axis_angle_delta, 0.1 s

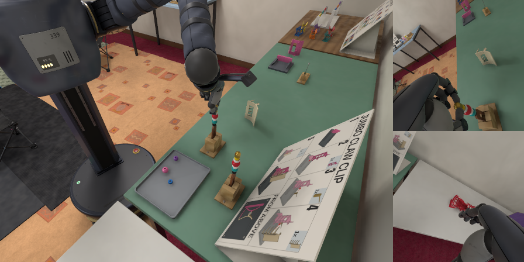R 477 -295 384, 0 0 -100, 100 0 0, 96, tips 15 -12 123, 21 106 124, 4 106 125, -13 107 122, -28 104 102. L 546 308 179, 0 0 -100, 58 -82 0, 2, tips 18 -34 106, 19 -59 108, 7 -44 67, -10 -40 59, -21 -39 54. Base. Camera 903 -51 584, -56 44 -70, 63 77 -1

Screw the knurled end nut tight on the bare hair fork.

right position: 0.0 0.1 0.0
left position: 0.0 0.2 0.0; rotation: 0.00 0.00 -1.00 25.5; gripper: 0.0; thumb: 0.0 -0.2 -0.1; index: 0.0 0.4 -0.2; middle: 0.0 0.0 -0.1; ring: 0.0 -0.1 -0.1; little: 0.0 0.0 -0.1
base: 0.0 0.0 0.0
